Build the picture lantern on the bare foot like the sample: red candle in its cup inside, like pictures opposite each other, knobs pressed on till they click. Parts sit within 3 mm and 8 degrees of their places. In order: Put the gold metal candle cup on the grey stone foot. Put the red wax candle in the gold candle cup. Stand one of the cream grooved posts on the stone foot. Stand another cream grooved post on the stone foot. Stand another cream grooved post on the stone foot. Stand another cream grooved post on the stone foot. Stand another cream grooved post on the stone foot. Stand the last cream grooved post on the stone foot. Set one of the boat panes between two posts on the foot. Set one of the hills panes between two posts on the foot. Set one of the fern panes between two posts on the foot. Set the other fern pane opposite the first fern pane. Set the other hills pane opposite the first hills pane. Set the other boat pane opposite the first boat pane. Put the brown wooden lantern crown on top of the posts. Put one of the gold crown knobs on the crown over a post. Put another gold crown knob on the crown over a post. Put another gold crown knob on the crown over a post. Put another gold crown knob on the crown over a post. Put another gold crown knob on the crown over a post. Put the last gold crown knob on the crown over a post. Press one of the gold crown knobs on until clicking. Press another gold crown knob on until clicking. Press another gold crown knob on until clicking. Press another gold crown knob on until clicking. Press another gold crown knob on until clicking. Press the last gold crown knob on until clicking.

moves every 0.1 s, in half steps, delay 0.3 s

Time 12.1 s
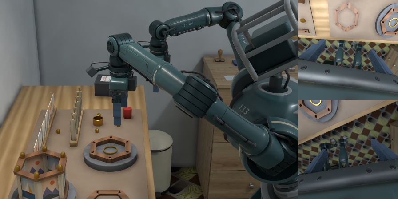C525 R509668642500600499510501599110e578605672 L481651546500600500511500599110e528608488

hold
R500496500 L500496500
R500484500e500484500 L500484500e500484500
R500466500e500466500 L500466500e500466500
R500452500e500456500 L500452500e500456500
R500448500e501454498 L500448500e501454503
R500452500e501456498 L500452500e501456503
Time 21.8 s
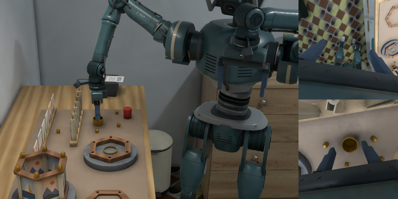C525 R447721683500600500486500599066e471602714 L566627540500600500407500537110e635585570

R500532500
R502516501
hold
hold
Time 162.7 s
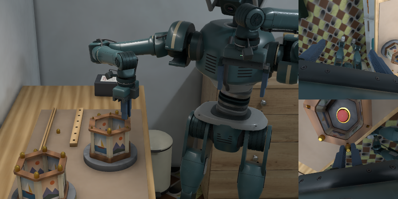C525 R483687609501600501544499590014e452646677 L566627540500600500407500537110e635585570

hold
R500500500
hold
R500502500
R500504500
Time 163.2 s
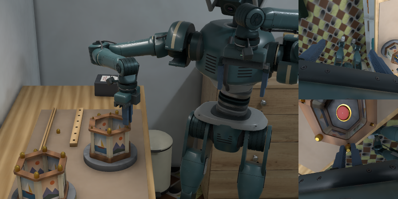C525 R483691608501600500544499590014e452647676 L566627540500600500407500537110e635585570

R500508500
R500510500
R500510500
R500510500
R500508500
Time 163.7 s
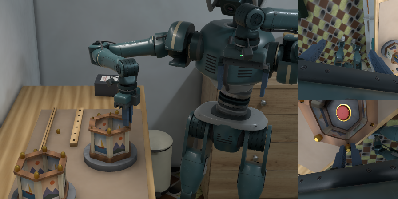C525 R483693608501600500544499590014e452647676 L566627540500600500407500537110e635585570

R500508500
hold
R500502500
hold
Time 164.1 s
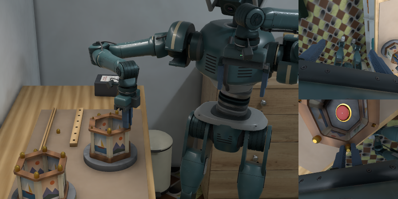C525 R483694608501600500544499590014e452647676 L566627540500600500407500537110e635585570

hold
R500502500502500501521
hold
R500500500
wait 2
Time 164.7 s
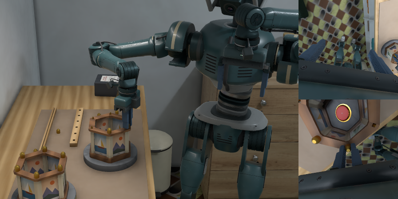C525 R483695608501600501544499590019e452648676 L566627540500600500407500537110e635585570

hold
R500492500
R500478500
R489462502500498500500
R468454505500494500500
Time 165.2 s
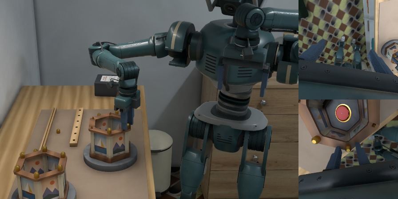C525 R483695608501600501544499590035e452648676 L566627540500600500407500537110e635585570

R440462508501490503500
R412484513502486505500
R396504515504484508500
R389518517504482508500
